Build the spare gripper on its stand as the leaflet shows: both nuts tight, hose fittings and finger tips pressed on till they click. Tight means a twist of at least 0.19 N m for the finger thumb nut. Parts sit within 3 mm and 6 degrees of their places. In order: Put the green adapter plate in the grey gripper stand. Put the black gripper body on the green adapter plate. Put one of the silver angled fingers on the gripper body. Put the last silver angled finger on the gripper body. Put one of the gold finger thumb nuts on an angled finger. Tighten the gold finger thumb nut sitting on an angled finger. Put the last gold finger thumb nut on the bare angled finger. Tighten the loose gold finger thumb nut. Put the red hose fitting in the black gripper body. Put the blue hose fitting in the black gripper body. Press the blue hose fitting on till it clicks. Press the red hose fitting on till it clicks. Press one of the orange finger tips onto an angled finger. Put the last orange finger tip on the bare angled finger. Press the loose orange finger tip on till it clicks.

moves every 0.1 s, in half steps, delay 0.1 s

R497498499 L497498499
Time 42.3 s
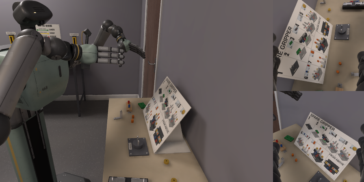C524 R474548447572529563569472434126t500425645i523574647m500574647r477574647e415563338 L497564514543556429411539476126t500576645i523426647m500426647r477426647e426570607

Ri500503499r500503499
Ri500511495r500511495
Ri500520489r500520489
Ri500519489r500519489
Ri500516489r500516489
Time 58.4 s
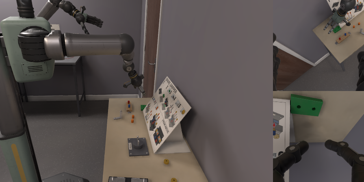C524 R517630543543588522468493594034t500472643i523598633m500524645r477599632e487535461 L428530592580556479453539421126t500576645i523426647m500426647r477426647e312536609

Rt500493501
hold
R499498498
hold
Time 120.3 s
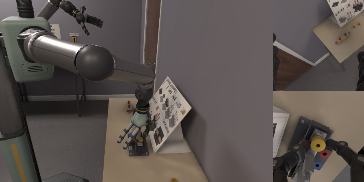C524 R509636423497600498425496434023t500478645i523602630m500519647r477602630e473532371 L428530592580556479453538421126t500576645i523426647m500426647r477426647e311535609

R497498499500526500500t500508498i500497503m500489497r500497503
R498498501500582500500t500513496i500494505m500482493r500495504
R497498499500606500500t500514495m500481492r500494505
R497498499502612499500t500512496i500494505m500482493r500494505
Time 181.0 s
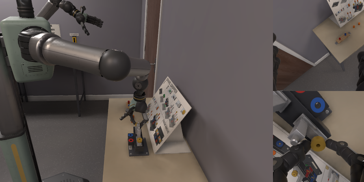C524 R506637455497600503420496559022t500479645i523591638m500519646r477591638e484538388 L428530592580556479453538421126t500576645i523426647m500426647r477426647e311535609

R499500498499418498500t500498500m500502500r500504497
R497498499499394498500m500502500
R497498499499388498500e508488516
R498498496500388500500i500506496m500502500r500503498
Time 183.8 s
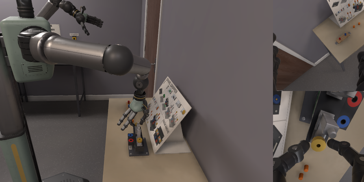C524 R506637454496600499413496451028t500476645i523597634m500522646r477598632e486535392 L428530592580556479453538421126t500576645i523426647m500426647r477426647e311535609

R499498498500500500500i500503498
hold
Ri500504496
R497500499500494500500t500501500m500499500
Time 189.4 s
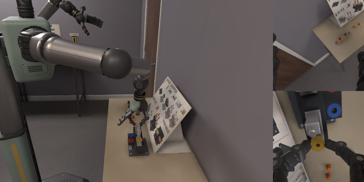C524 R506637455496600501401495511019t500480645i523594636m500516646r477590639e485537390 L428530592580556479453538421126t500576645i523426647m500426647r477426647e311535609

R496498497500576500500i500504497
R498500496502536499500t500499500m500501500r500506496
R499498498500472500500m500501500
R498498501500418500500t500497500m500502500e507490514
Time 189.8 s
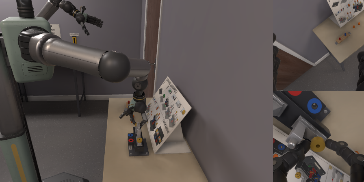C524 R506637454497600503422496563023t500478645i523597633m500518646r477594637e484539388 L428530592580556479453538421126t500576645i523426647m500426647r477426647e311535609

R500498500500394500500
R500500500500388500500
R497500499499390498500i500502499m500502500r500502498e508488516
R496498497499396498500i500503497m500502500r500504497
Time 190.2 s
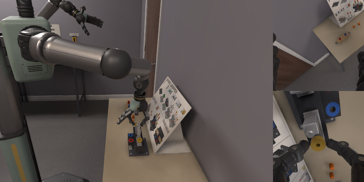C524 R506637455495600501400495497027t500475645i523598633m500520646r477596635e485537390 L428530592580556479453538421126t500576645i523426647m500426647r477426647e311535609

R499498498500434500500i500503497m500502500r500505496
R499498498i500503497
Rm500501500r500502498
hold
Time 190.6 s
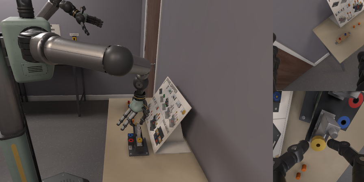C524 R506637455495600499414495449029t500475645i523601630m500522646r477601630e486536392 L428530592580556479453538421126t500576645i523426647m500426647r477426647e311535609

R499500498499498498500t500502500m500499500r500501499
R499500498499484498500t500505500m500496500
R497500499500470500500
R499498498500466500500t500501500m500499500
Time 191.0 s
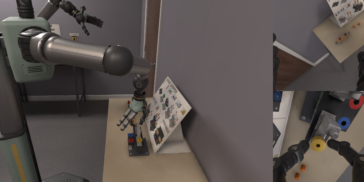C524 R506637454496600498416495445027t500477645i523602629m500521646r477600631e487535393 L428530592580556479453538421126t500576645i523426647m500426647r477426647e311535609

R499498498499464498500t500504498i500499501m500494498r500501499
R498500496499464498500t500509497i500496503m500487496r500498501
R498500496500464500500t500513496i500494505m500482493r500495504e506490508
R499498498500466500500t500512496i500494505r500494505
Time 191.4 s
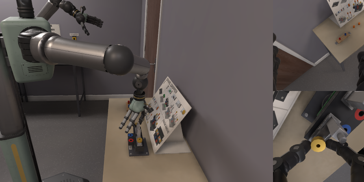C524 R506637454497600497434496425021t500479644i523601630m500518646r477599632e487535393 L428530592580556479453538421126t500576645i523426647m500426647r477426647e311535609

R499498498500478500500t500513496i500494505m500484494r500495504
R499498498500530500500i500493505m500483494r500497502
R499498498500582500500i500493504r500497502
R498500496500606500500i500493504
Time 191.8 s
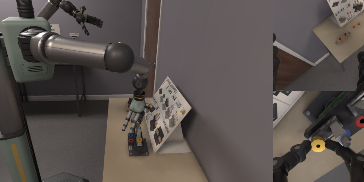C524 R506637454497600497439495421019t500480644i523593636m500517646r477591638e487534394 L428530592580556479453538421126t500576645i523426647m500426647r477426647e311535609

R498500496500610500500i500493504r500497502
R497498499502612499500e494508488
R497498499503610501500t500508497m500488495r500498501
R499500498501610502500t500503499i500501499m500496499r500501499
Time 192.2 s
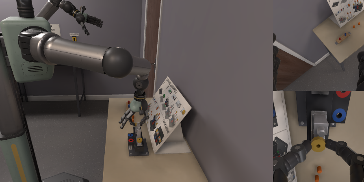C524 R506637454496600500401496491019t500480645i523585641m500517646r477588640e486537391 L428530592580556479453538421126t500576645i523426647m500426647r477426647e311535609

R499498498501606502500t500499500i500503498m500501500
R497498499500578500500r500502499
R497500499500536500500t500499500
R497500499500474500500t500499500m500500499e504494507
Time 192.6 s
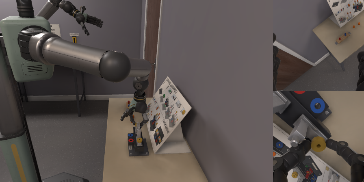C524 R506637454496600503420495560023t500479645i523586640m500519646r477589640e484539389 L428530592580556479453538421126t500576645i523426647m500426647r477426647e311535609

R499498498500418500500t500498500m500502500 Le506502504
R500498500499392498500t500497500m500503500e507484514
R497500499499388498500t500498500i500502499r500501499
R497496499500390500500i500507496r500506496
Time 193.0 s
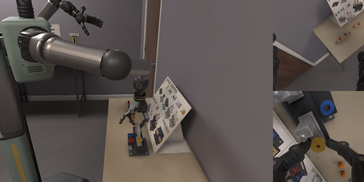C524 R506637454496600501402495518026t500477645i523587640m500521646r477590640e485538390 L428530592580556479453538421126t500576645i523426647m500426647r477426647e311536609

R498500496500392500500t500502500i500515490m500499500r500513489
R499498498499390498500t500505500m500496500
R499498498499396498500e507488514
R499498498500422500500t500503499i500502498m500496499r500503498
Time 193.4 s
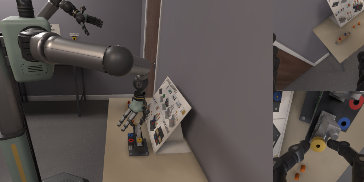C524 R506637454496600498421496439025t500478645i523600632m500521646r477599632e487536393 L428530592580556479453538421126t500576645i523426647m500426647r477426647e311535609

R497500499500462500500t500507498i500498501m500490497r500498502
R497500499500526500500t500511496i500495504m500483494r500494505
R497498499500582500500t500512496i500494505m500483493r500494505
R497498499500608500500t500513496i500494505m500482493r500494505e497510495
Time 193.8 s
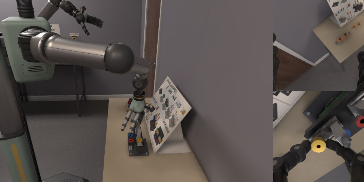C524 R506637454497600496439495421020t500480645i523599632m500518646r477600632e487535394 L428530592580556479453538421126t500576645i523426647m500426647r477426647e311536609

R497498499502612499500i500494505r500494505
R497498499503610501500i500493505r500493505
R498498501501610502500t500509497i500496503m500486495r500496503e495508491
R498498501501612502500t500503499i500501499m500495499r500501499
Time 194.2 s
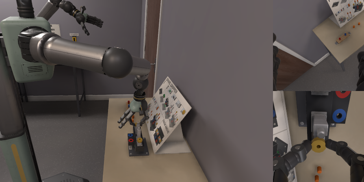C524 R506637454496600500401496491019t500481645i523592638m500518646r477592638e486537391 L428530592580556479453538421126t500576645i523426647m500426647r477426647e311536609

R498498501500606500500t500499500i500504497m500501500r500505497
R500498500500576500500
R498498496500536500500t500499500m500501500
R498498496500474500500m500501500r500501499
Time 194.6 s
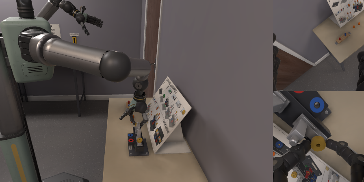C524 R506637455496600502420496559022t500479645i523594637m500519646r477595636e485539389 L428530592580556479453538421126t500576645i523426647m500426647r477426647e312536609

R497500499500418500500t500497500m500502500e506488512
R498500501500394500500r500503498
R499498498499390498500r500502498
R499498498499388498500i500503498r500504497
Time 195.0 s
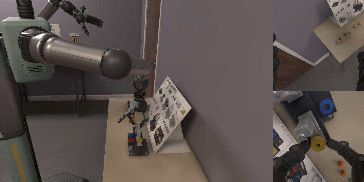C524 R506637455495600501402495518026t500477645i523594636m500521646r477594637e486537391 L428530592580556479453539421126t500576645i523426647m500426647r477426647e312536609

R497498499500388500500t500502500i500508493m500499500r500508493e509486518
R498500496500388500500
R499498498499396498500t500504499i500504497m500495499r500503497
R497500499499424498500t500501500i500504496m500499500r500503497
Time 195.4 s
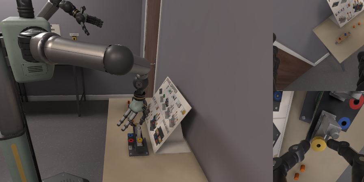C524 R506637454496600497421495439026t500477645i523599633m500521646r477600632e487535393 L428530592580556479453538421126t500576645i523426647m500426647r477426647e311536609

R499498498500462500500
R499498498500526500500t500505498i500500499m500494498r500502498
R499498498500582500500t500510497i500495504m500486495r500499501e499504498
R499500498503608501500t500513496i500494505m500482493r500496503
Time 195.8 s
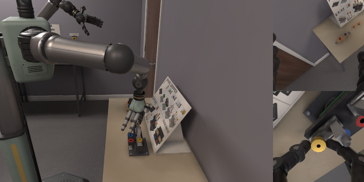C524 R506637454497600496439495421022t500479645i523601630m500519646r477599632e487535394 L428530592580556479453538421126t500576645i523426647m500426647r477426647e311536609

R499498498503610501500i500494505r500494504
R497498499500612500500i500494505m500482493r500494505
R497498499500610500500t500508497i500496503m500486495e495508491
R497498499501610502500t500503499i500501499m500495499r500501499
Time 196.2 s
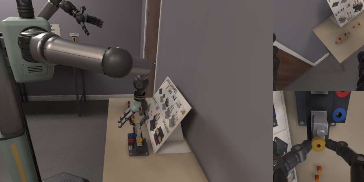C524 R506637454496600500400495491019t500481644i523595635m500518646r477593637e486537391 L428530592580556479453538421126t500576645i523426647m500426647r477426647e312536609

R497498499503606501500t500500499i500504497m500501500r500503497
R499498498500576500500t500499500i500504497r500504497
R499498498500536500500m500501500
R497500499500474500500m500501500
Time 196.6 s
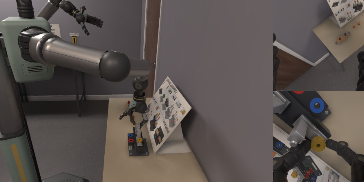C524 R506637454496600503420496559023t500479644i523596634m500519646r477594636e484539389 L428530592580556479453538421126t500576645i523426647m500426647r477426647e311536609

R497500499500418500500t500499500m500502500e506490512
R500498500500394500500t500498500
R499498498499390498500m500501500
R496500497499390498500i500501499r500501499e508490516
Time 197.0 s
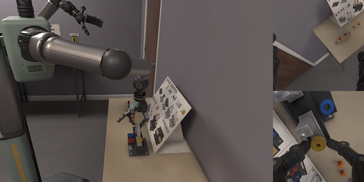C524 R506637455495600501402495518025t500478645i523597634m500521646r477596635e485537390 L428530592580556479453538421126t500576645i523426647m500426647r477426647e311535609

R497498499499396498500t500499500i500503497m500501500r500504497
R499498498500436500500t500499500i500504497r500505496
Rt500499500i500504497r500505496
Rt500499500i500503498
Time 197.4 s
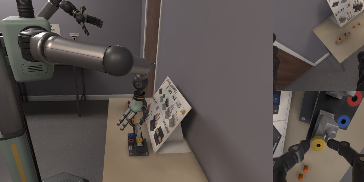C524 R506637454496600498413495451028t500477645i523599632m500522646r477600632e486536393 L428530592580556479453538421126t500576645i523426647m500426647r477426647e311535609

hold
R499498498500492500500t500501500m500499500r500501499
R497498499499454498500t500505500m500496500r500501499
R497500499499418498500e506488512
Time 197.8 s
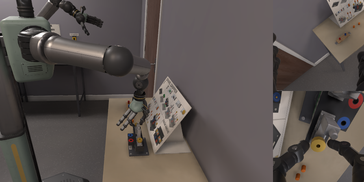C524 R506637454496600498415495448028t500476645i523603629m500522646r477602630e487536393 L428530592580556479453538421126t500576645i523426647m500426647r477426647e311535609

R499500498500426500500t500501500m500500501
R499498498500464500500t500503499m500495499r500500499
R496498497500526500500t500507497i500497503m500488495r500498502
R496498497500582500500t500512495i500493506m500482492r500495504
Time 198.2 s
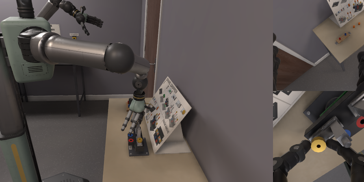C524 R506637454497600496447495416023t500479645i523602629m500520647r477601631e487534394 L428530592580556479453538421126t500576645i523426647m500426647r477426647e312536609

R499500498503608501500i500492506m500484494r500494505
R499498498503612501500t500512496i500493506m500484494r500493505e498508492
R499496498500610500500i500494505r500494505
R499498498500610500500t500509498m500487496r500497502
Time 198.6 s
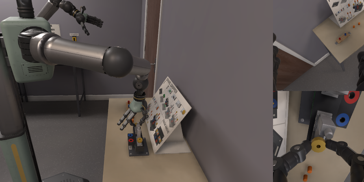C524 R506637454495600499404495471019t500480644i523594636m500517645r477594637e486536392 L428530592580556479453538421126t500576645i523426647m500426647r477426647e312536609

R497498499501610502500t500503499i500499500m500495499r500502499
R497498499503606501500t500499500i500504497m500500499r500504497
R497498499502576499500i500505496m500500499
R497498499500538500500t500499499m500500499
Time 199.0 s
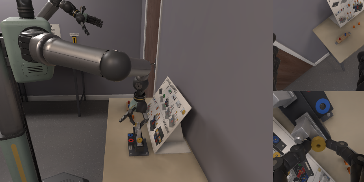C524 R506637454496600503413495549021t500479644i523590639m500519646r477591639e485539389 L428530592580556479453538421126t500576645i523426647m500426647r477426647e312536609

R499498498500474500500i500502498m500501500e505494509
R500500500500418500500t500499499i500502499
R500500500499392498500i500502499
R496500497497390499500e509488518
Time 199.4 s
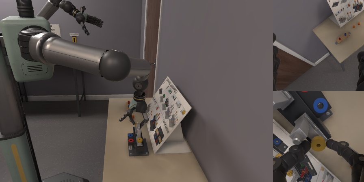C524 R506637455496600502408495538024t500478644i523590639m500520646r477593637e485538389 L428530592580556479453538421126t500576645i523426647m500426647r477426647e311535609

R499496498500390500500i500504497m500501500r500504497
R497498499500390500500t500499501i500511491m500501501r500510492
R499498498499390498500t500502501m500497501
R499498498499396498500m500497501e508484516
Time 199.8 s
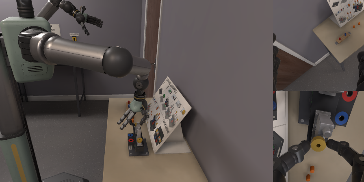C524 R506637454495600499410495457025t500477644i523595636m500521646r477596635e486536392 L428530592580556479453538421126t500576645i523426647m500426647r477426647e311536609

R497498499499422498500t500503501
R497498499500462500500t500501500m500496499
R498500496500526500500t500505498i500498502m500488495r500499501
R499500498500582500500t500510496i500494505m500482492r500495504
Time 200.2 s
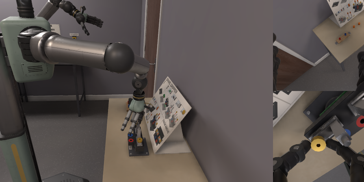C524 R506637454497600496447495415023t500479645i523602629m500519647r477601630e487534394 L428530592580556479453538421126t500576645i523426647m500426647r477426647e311536609

R499500498501608502500t500511496i500492507m500482493r500492506
R499498498503612501500t500512496i500493506m500482493r500493505
R499498498502610499500i500494505r500493505e497506490
R499498498500612500500t500509497m500487495r500496503
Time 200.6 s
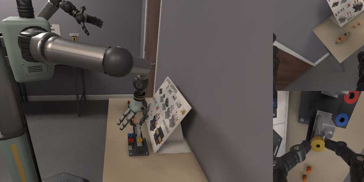C524 R506637454495600499405495470019t500480644i523595635m500517646r477594636e486537392 L428530592580556479453538421126t500576645i523426647m500426647r477426647e311536609

R499496498501610502500t500503499i500501499m500495499r500501500
R499498498501604502500t500499500i500504497m500501500r500504497
R497498499500576500500
R497498499500538500500t500499500
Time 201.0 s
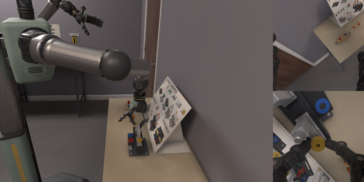C524 R506637454496600502413495549021t500479644i523594637m500518646r477593637e485539389 L428530592580556479453538421126t500576645i523426647m500426647r477426647e312536609

R497500499500474500500t500499500m500500499
R499500498500418500500t500498500m500502500e507488514
R499498498500394500500m500502500
R497498499499390498500m500501500
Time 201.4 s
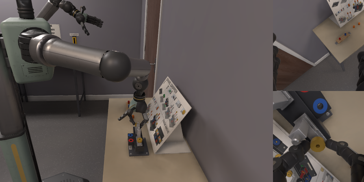C524 R506637454496600502407495537024t500477644i523596635m500519646r477595635e485538390 L428530592580556479453538421126t500576645i523426647m500426647r477426647e312536609

R496500497499388498500i500501499m500501500r500501499
R499498498500390500500t500501501i500506494m500500501r500508494e509486518
R499498498500390500500t500504501m500497501
R499498498499394498500t500504500
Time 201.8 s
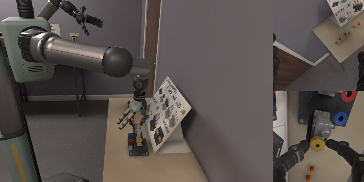C524 R506637454495600498410495457026t500476645i523596635m500520646r477597634e486536392 L428530592580556479453538421126t500576645i523426647m500426647r477426647e311536609

R497500499499424498500t500504499i500505496m500495499r500501499
R497498499500464500500t500508497i500502498m500488495r500497503
R499498498500526500500t500511496i500498502m500483493r500494505
R499498498502582499500i500494505m500485494r500494505
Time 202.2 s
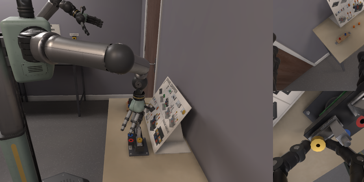C524 R506637454497600496447495415020t500479645i523599632m500517646r477601630e487534394 L428530592580556479453538421126t500576645i523426647m500426647r477426647e311536609

R499498498502606499500t500511496i500494504m500484494r500494505e495504489
R499498498501612502500i500494504r500494505
R499498498501612502500i500496503m500484494r500493505
R496498497500612500500t500509497i500497502m500488495r500496503
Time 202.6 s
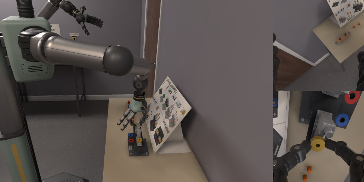C524 R506637454496600499405495470019t500480644i523591638m500517646r477594636e486536392 L428530592580556479453538421126t500576645i523426647m500426647r477426647e311535609

R496498497500610500500t500503499i500499500m500496499r500502499
R497498499503604501500t500499500i500502499m500501500r500505497
R499498498503576501500e495504489
R499498498500536500500t500499500
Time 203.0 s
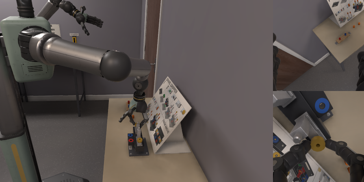C524 R506637455496600502413495550021t500479645i523590639m500518646r477593637e485539389 L428530592580556479453538421126t500576645i523426647m500426647r477426647e311535609

R499498498500474500500t500499500m500501500
R497498499500418500500t500497500m500502500
R497498499499392498500e508488516
R499498498499388498500t500499500i500502498m500503500r500502499
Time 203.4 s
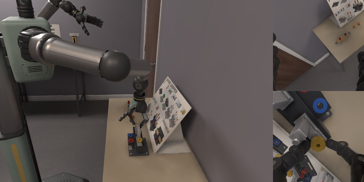C524 R506637454496600502408495538024t500477645i523592638m500519647r477595636e485539389 L428530592580556479453538421126t500576645i523426647m500426647r477426647e311536609

R499498498499390498500i500506495r500505496
R497500499500398500500i500507494r500505495
R497500499500438500500t500499500i500508494m500501500r500505496
R499500498500476500500i500506495
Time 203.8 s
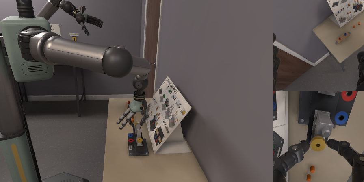C524 R506637454496600499409495459028t500476645i523596634m500522647r477598633e486536392 L428530592580556479453538421126t500576645i523426647m500426647r477426647e311535609

R499498498r500502498
hold
R499498498499494498500t500502500m500498500r500501499e503494505
R499498498499456498500t500505500m500495500e505488511
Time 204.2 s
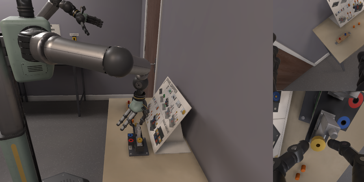C524 R506637454495600498414495449030t500475645i523602630m500523647r477600632e486536392 L428530592580556479453538421126t500576645i523426647m500426647r477426647e311535609

R499498498500418500500
R499500498500426500500t500501500m500499500
R499500498500464500500t500504499i500498501m500493498r500501499
R498498496500526500500t500509497i500494505m500486495r500498502
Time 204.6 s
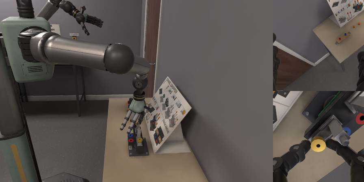C524 R506637454497600497443495418023t500478645i523602629m500519647r477601631e487534394 L428530592580556479453538421126t500576645i523426647m500426647r477426647e311536609

R498498496500582500500t500513495i500494505m500481492r500494505
R499498498500608500500i500494505r500493506
R499498498500612500500t500513496i500494505m500482493r500493506e496506493
R499498498502612499500i500493505r500494504
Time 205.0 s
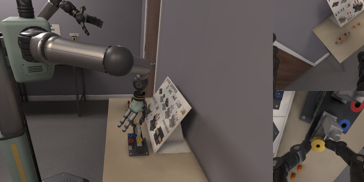C524 R506637454496600498413495451019t500480644i523596634m500517646r477596635e486536393 L428530592580556479453538421126t500576645i523426647m500426647r477426647e311536609

R497498499503610501500t500509497i500496503m500486495r500497502
R497498499501610502500t500503499i500501499m500495499r500502499
R497498499501604502500t500499500i500504497m500500499r500503498
R497498499500576500500i500504497m500500499r500503498e496502493
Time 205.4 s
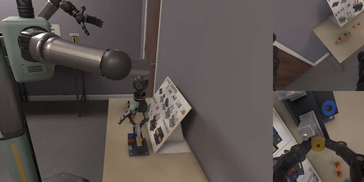C524 R506637454496600502405495532020t500480645i523591638m500517646r477591638e485538390 L428530592580556479453538421126t500576645i523426647m500426647r477426647e311536609

R496498497500538500500t500499499m500500499
R499498498500474500500m500501500
R499498498500418500500t500498499m500502500
R499498498500392500500t500498500m500502500
